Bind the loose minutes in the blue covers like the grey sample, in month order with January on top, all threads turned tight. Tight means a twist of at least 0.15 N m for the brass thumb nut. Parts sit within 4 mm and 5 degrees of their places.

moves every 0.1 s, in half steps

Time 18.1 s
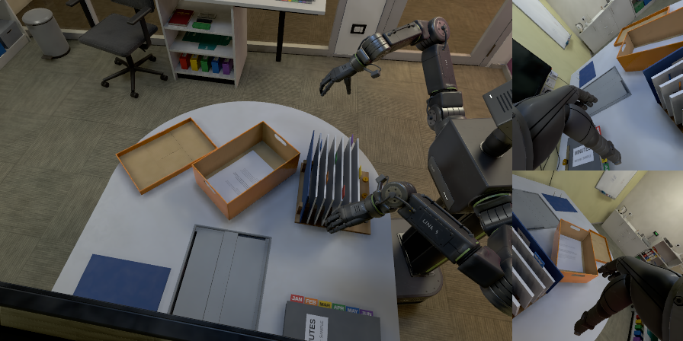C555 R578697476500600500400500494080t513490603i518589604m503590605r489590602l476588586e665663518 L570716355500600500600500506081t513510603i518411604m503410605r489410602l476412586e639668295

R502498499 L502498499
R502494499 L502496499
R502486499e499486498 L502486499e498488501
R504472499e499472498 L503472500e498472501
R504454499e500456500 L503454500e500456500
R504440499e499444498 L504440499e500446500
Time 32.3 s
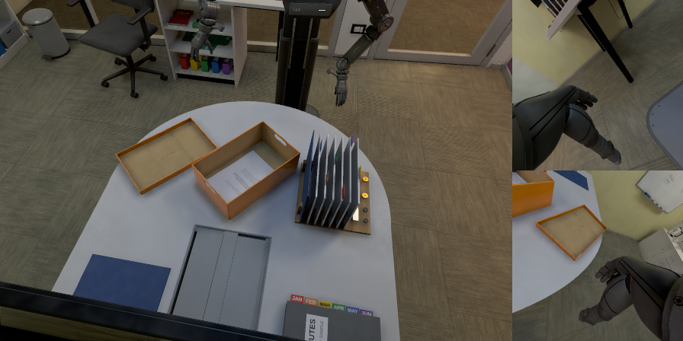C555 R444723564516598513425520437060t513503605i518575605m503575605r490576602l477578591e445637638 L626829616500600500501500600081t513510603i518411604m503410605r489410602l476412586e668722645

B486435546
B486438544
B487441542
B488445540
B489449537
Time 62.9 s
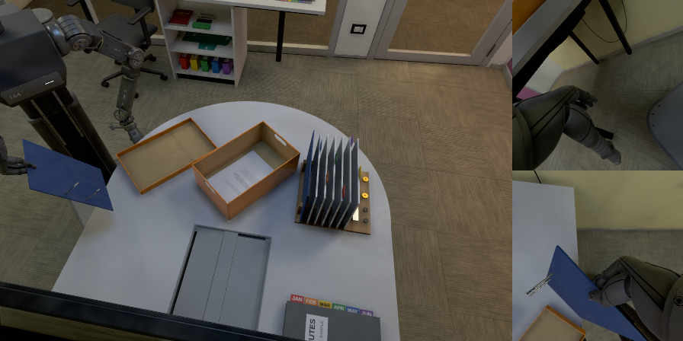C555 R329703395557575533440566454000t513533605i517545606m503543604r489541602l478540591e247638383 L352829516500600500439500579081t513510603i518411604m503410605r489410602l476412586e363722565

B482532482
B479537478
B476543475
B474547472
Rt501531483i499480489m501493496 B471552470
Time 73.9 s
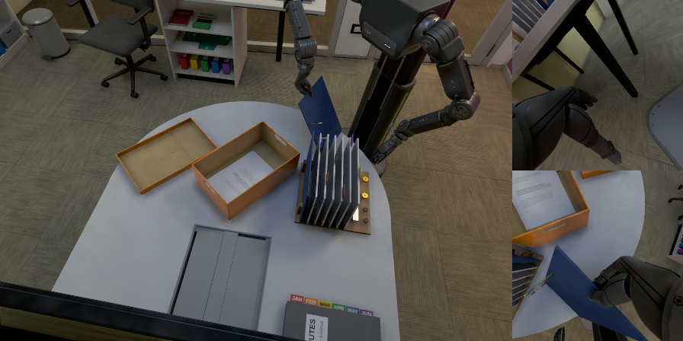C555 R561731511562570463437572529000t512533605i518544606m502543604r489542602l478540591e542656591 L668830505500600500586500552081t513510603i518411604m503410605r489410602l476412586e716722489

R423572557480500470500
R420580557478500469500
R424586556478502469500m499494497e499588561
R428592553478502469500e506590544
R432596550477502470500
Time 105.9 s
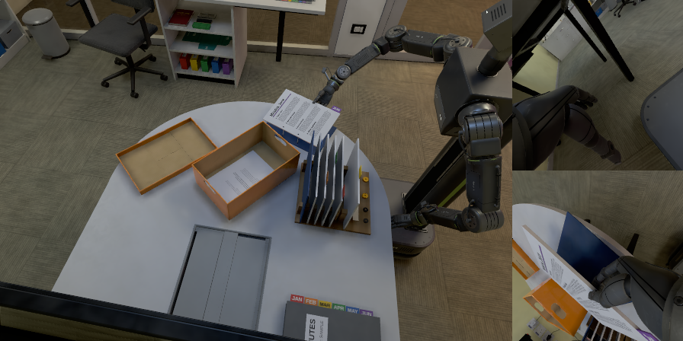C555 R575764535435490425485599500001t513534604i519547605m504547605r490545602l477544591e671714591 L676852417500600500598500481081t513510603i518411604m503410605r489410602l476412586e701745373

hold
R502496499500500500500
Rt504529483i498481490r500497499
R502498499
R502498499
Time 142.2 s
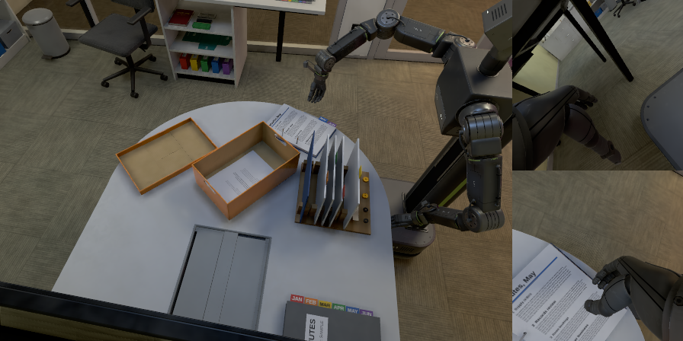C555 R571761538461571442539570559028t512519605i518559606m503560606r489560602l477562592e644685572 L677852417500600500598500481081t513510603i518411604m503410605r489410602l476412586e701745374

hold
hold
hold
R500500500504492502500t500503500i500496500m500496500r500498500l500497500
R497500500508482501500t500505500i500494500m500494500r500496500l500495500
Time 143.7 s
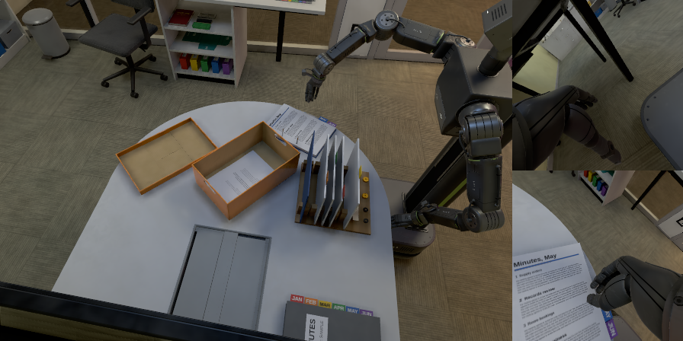C555 R567758533490586450493549587009t513528605i518550606m503550606r489552602l477553592e639682563 L677852417500600500598500481081t513510603i518411604m503410605r489410602l476412586e701745374

R490476465521454504500
R489474460521454504500
R491470456521454504500
R492468451519452505500
R493462445519452505500
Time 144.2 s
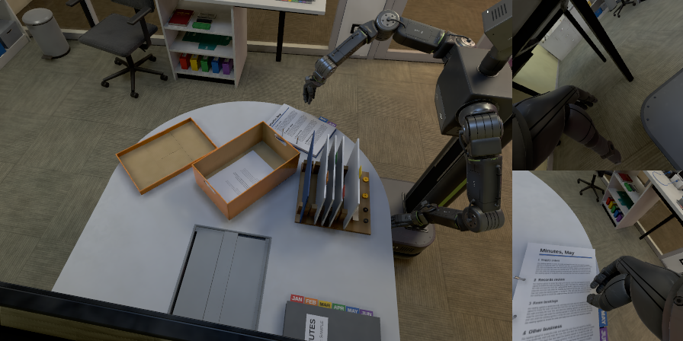C555 R565753525501592461464537586009t513528605i518550606m503550606r489552602l477553592e636678557 L677852417500600500598500481081t513510603i518411604m503410605r489410602l476412586e701745374

R493460442519452505500
R492456438519454505500
R491452433519454505500e490472455
R492448428518454507500e492464451
R496446422519452508500e492466451
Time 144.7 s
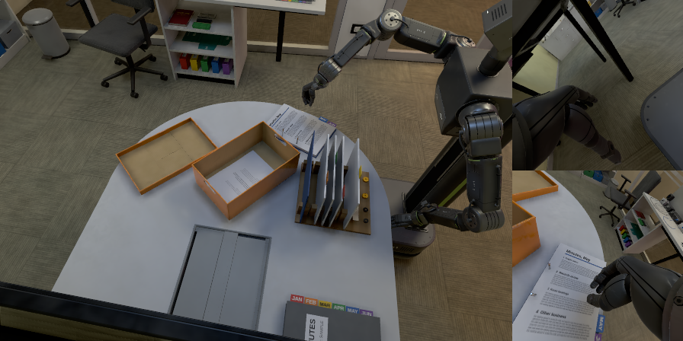C555 R564745513508597475437524574009t513528605i518550606m503550606r489552602l477553592e635673549 L677852417500600500598500481081t513510603i518411604m503410605r489410602l476412586e701745374

R496440417519452508500e495464448
R497436414519454508500
R498430408519454508500
R501426403519454511500
R506420400517454512500
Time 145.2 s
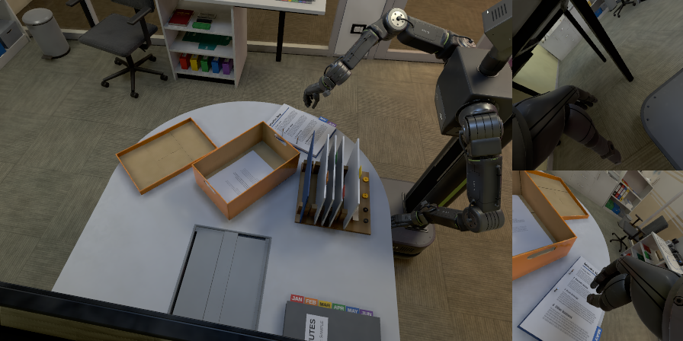C555 R563732496508599491416512553009t513528605i518550606m503550606r489552602l477553592e634667539 L677852417500600500598500481081t513510603i518411604m503410605r489410602l476412586e701745374

R511418400517456515500
R516426417514464515500e505474464
R518440435510472513500e503486480
R513460462506484508500e501496492
R509478483504492505500e500500497
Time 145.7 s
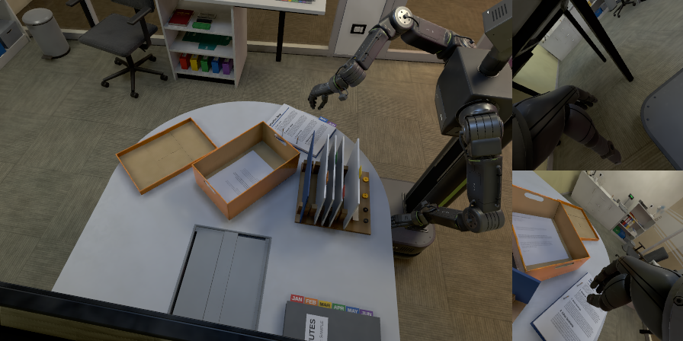C555 R565720482501600500406501535009t513528605i518550606m503550606r489552602l477553592e635662532 L677852417500600500598500481081t513510603i518411604m503410605r489410602l476412586e701745374

hold
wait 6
R502498503
hold
hold
B499504503
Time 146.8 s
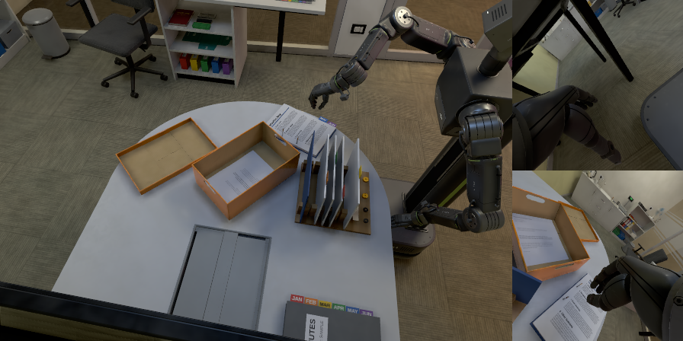C555 R565719482500600500406500535009t513528605i518550606m503550606r489552602l477553592e635662532 L677852417500600500598500481081t513510603i518411604m503410605r489410602l476412586e701745373

B494514510
B488528521
R504498492 B483541531
B479550537
B477554539
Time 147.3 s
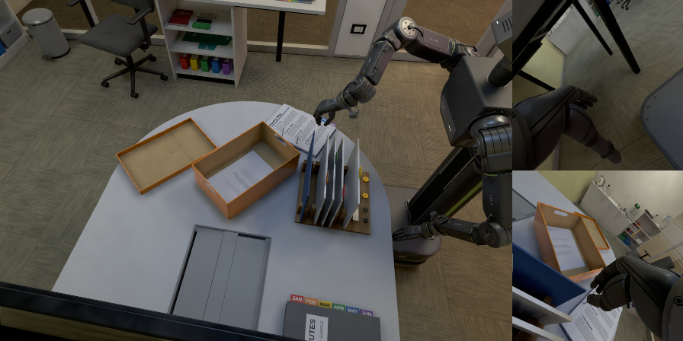C555 R569719454500600500404500527009t513528605i518550606m503550606r489552602l477553592e634661509 L685852398500600500599500489081t513510603i518411604m503410605r489410602l476412586e713745356

B478551538
B482544533
B487532524
B493517513
hold
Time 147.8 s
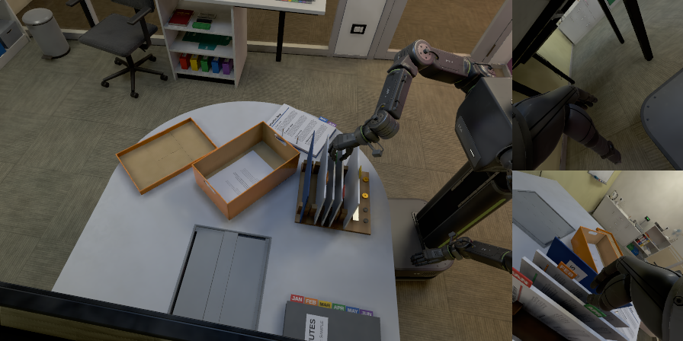C555 R577719417500600501401500517009t513528605i518550606m503550606r489552602l477553592e635662481 L698853374500600501600500499081t513510603i518411604m503410605r489410602l476412586e730745336

hold
hold
hold
hold
hold
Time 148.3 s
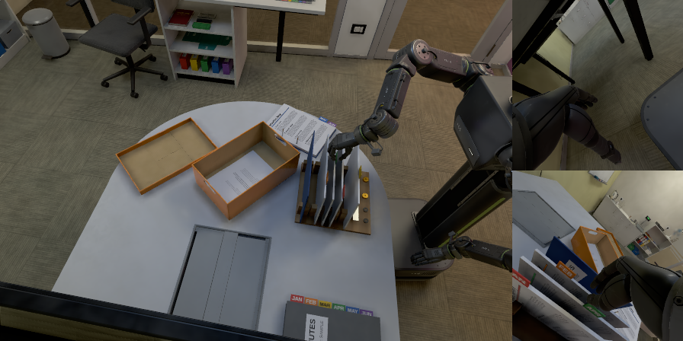C555 R576720418500600500401500517009t513528605i518550606m503550606r489552602l477553592e635662480 L698852375500600500600500499081t513510603i518411604m503410605r489410602l476412586e730745336

R502498503
hold
hold
hold
R503502500
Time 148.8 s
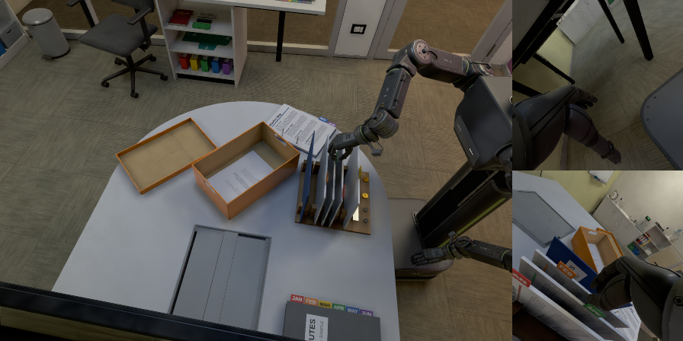C555 R576720418500600500401500517009t513528605i518550606m503550606r489552602l477553592e635662480 L698852375500600500600500499081t513510603i518411604m503410605r489410602l476412586e730745336

R506520501
R508542501
R508564501
R506574501
R506568501498502501500e487544500
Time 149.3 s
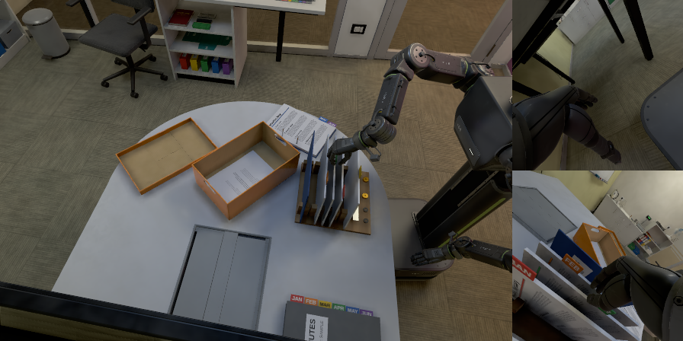C555 R577728418500600500401500517009t513528605i518550606m503550606r489552602l477553592e634665480 L698852375500600500600500499081t513510603i518411604m503410605r489410602l476412586e730745336

R506556501e488542501
R507540502e490536503
R507528502e494522502
hold
R504508502
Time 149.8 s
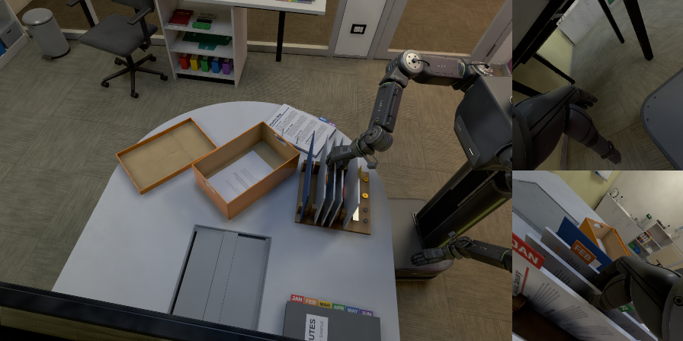C555 R578736418500600500402500518009t513528605i518550606m503550606r489552602l477553592e633671481 L698852375500600500600500499081t513510603i518411604m503410605r489410602l476412586e730745336

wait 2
Rt500499500
hold
Rt500502500i500496500m500496500r500498500l500497500
Rt500504500i500494500m500494500r500496500l500495500
Rt500505500m500498499r500496500l500495500
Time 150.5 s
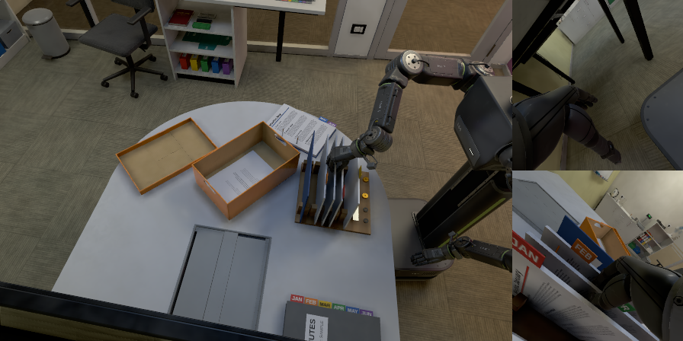C555 R577737418500600500402500518004t513531604i518548606m503548606r489549602l477549592e632672481 L698852375500600500600500499081t513510603i518411604m503410605r489410602l476412586e730745336

Rt500505500i500499499m500500499r500496500l500495500
Rt500505498i499494498m500496498r500494500l500493500
Rt502516493i499487495m501492497r500498499l500495500
Rt504526486i499481492m501489496r501495498l501497499
R506498501500500500500t504530483i499481491r501495498l502496499
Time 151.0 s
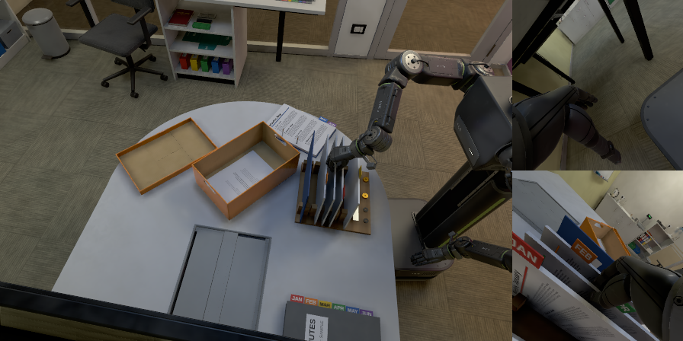C555 R577737418500600500402500517000t513533604i516546606m504546605r489547602l476546592e632672481 L698852375500600500600500499081t513510603i518411604m503410605r489410602l476412586e730745336

Rr501496498
Rl502496499
R506494501
R506472501l502495498
R505442504
R507406515e512450519
R511382534e523420530
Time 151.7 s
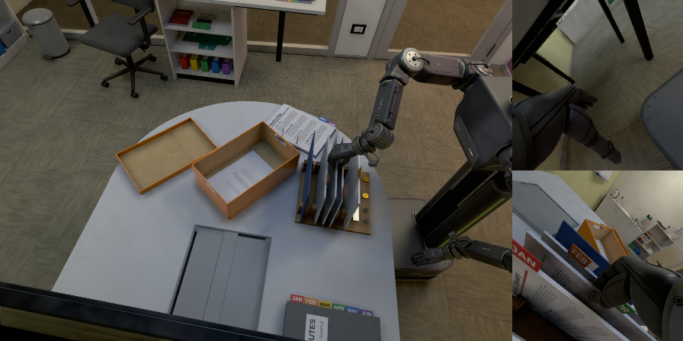C555 R578731418500600500401500517000t512533604i516545605m504546606r490546602l476545592e633669482 L698852375500600500600500499081t513510603i518411604m503410605r489410602l476412586e730745336

R517392571e526418560
R522420604e529428594
R525452630r500497499l501499500e529450619
R527472643e532468630
R529484649e537480633
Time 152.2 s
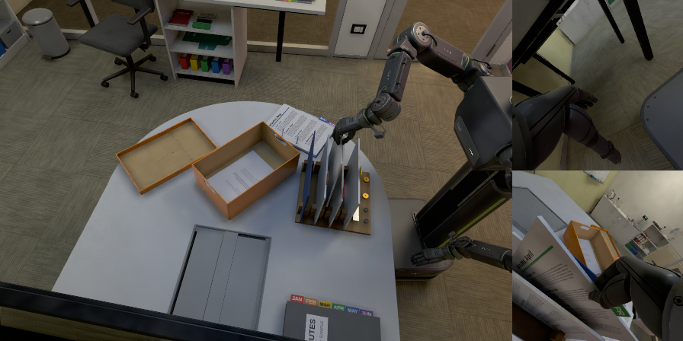C555 R581716436499600499402499517000t512533604i516546606m504546606r489546602l478542592e638656499 L698852375500600500600500499081t513510603i518411604m503410605r489410602l476412586e730745336

R531490651e544488633
R532490650e553494631
R532490650e561502628
R531488648e567508623
R531488648e573514618
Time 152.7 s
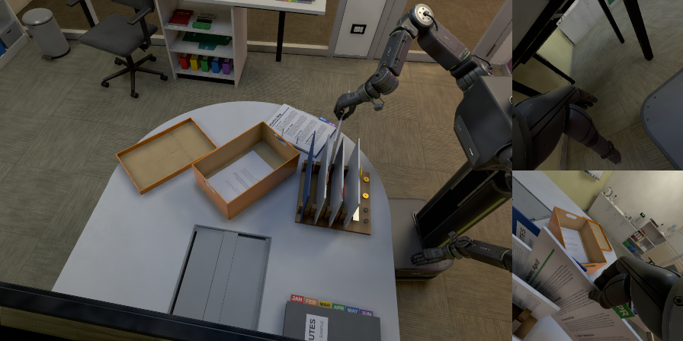C555 R586715465499600500402499518000t513534604i516547606m504545605r490544601l478542592e649655525 L698852375500600500600500499081t513510603i518411604m503410605r489410602l476412586e730745336

R530488646e578520611
R528488640t502528485i500479490l499499499
R524490620
R522492594
R515494559i498481491
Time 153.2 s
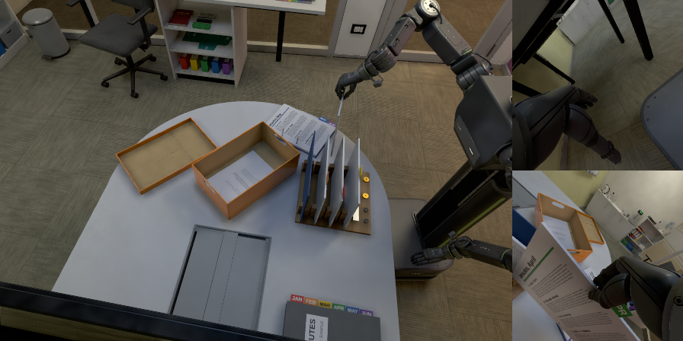C555 R591713491500600499402500518000t514534604i518547606m504546606r490545601l477541591e663659545 L698852375500600500600500499081t513510603i518411604m503410605r489410602l476412586e730745336

R508496529
hold
hold
hold
hold
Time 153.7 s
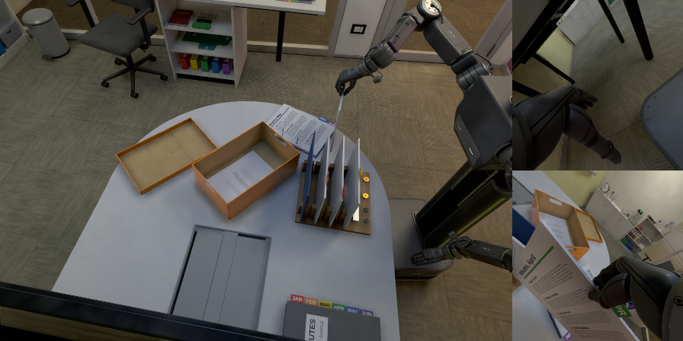C555 R591713494500600500402500518000t514534604i519547606m504546606r489545602l477541591e665661547 L698852375500600500600500499081t513510603i518411604m503410605r489410602l476412586e730745336

hold
R503496498
hold
hold
R503496498 B501496497
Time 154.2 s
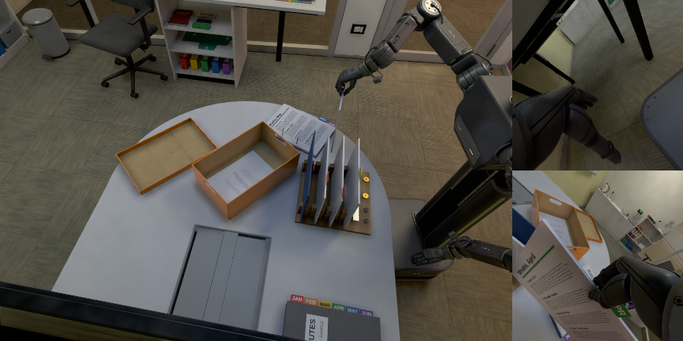C555 R591713494500600500402500518000t514534604i519547606m504546606r489545602l477541591e665661547 L698852375500600500600500499081t513510603i518411604m503410605r489410602l476412586e730745336

B505486489
B510471479
B515457469
B517447462
B518444459
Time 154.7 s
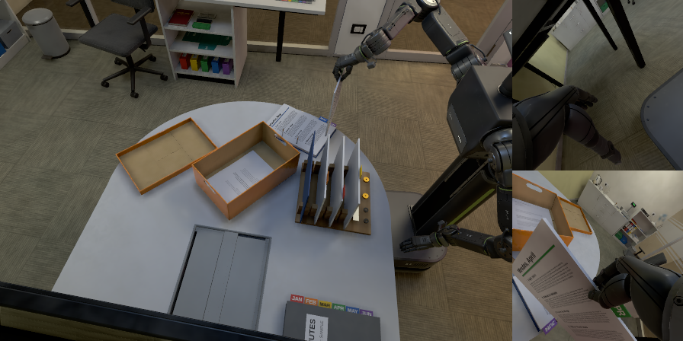C555 R592713521500600500403500526000t514534604i519547606m504546606r489545602l477541591e670661568 L688852394500600500600500491081t513510603i518411604m503410605r489410602l476412586e717745352

B517447462
B515456468
B510469477
B505485488
hold
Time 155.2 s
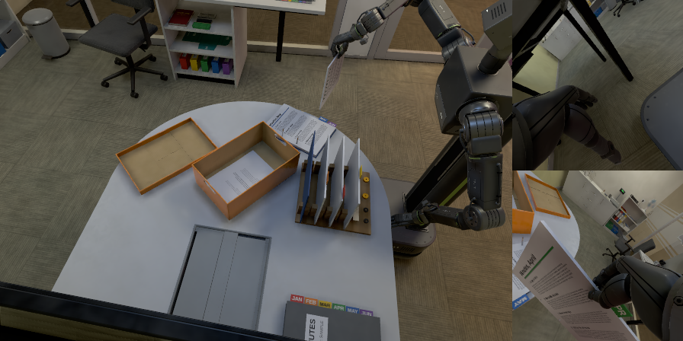C555 R595713555500600499406500535000t514534604i519547606m504546606r489545601l477541591e677660593 L678852418500600500598500481081t513510603i518411604m503410605r489410602l476412586e702745374

hold
Rt501528485m500492496
hold
hold
hold
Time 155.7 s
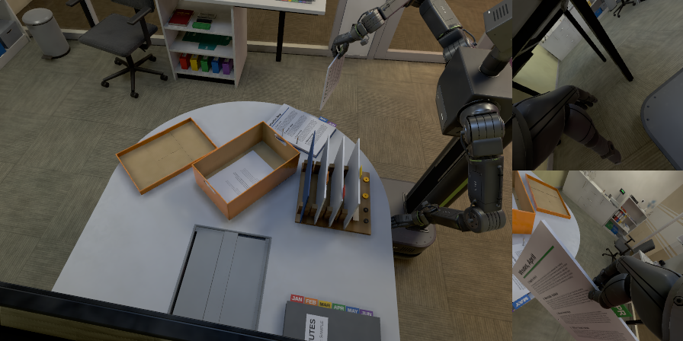C555 R595713554500600500406500535000t514534604i519547606m503546606r489545601l477541591e677661592 L678852417500600500598500481081t513510603i518411604m503410605r489410602l476412586e702745373

hold
hold
R488508484495504494500
R473520475489508486500
R463528463480516480500
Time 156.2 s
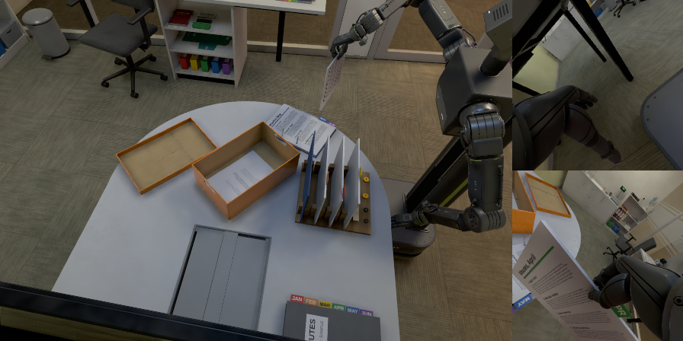C555 R594714552503600498407503537000t514534604i519547606m503546606r489545601l477541591e674660591 L678852417500600500598500481081t513510603i518411604m503410605r489410602l476412586e702745373

R462528454474522480500
R466522450468528482500
R472516451465532484500
R479514453463534485500
R483512458465536487500
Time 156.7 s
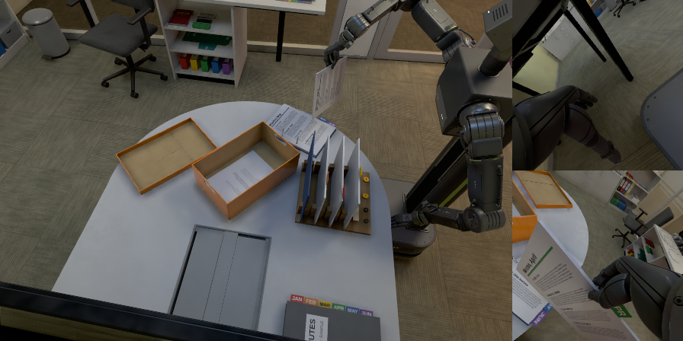C555 R587719543513596477416523550000t514533604i519547606m503546606r489545601l477541591e664662585 L678852417500600500598500481081t513510603i518411604m503410605r489410602l476412586e702745373

R485512461464536490500
R486510463463536491500e480510487
R487510464464536493500e484512492
R490508465464536493500t500528484m501493496e488512494
R492508466464536493500
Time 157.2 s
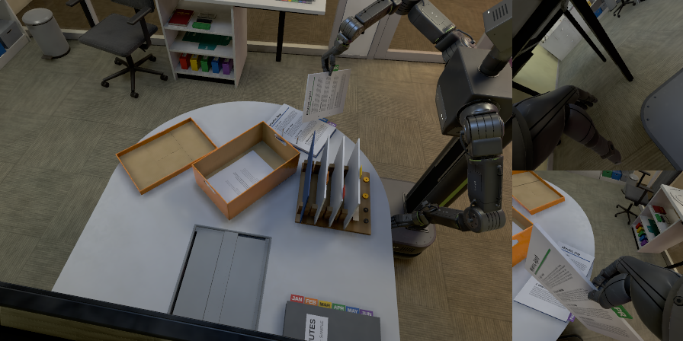C555 R584721534510587452432542560000t513533604i519546606m503546605r490545601l477541591e659664582 L678852417500600500598500481081t513510603i518411604m503410605r489410602l476412586e702745373

R491510469462536494500
R491510472462536494500
R493512475461536495500
R494514476461536495500
R494514476461534495500
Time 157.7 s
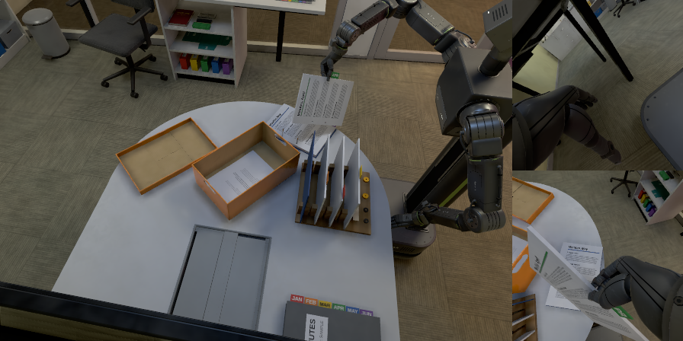C555 R582724528500572430449560562001t513532604i519546606m504545605r490545601l477541591e659669583 L678852417500600500598500481081t513510603i518411604m503410605r489410602l476412586e702745373

R494514479461534495500
R493516481461534495500
R493518485459532496500t501530484m500494498
R493520488458532495500
R493520491458530495500e508532514
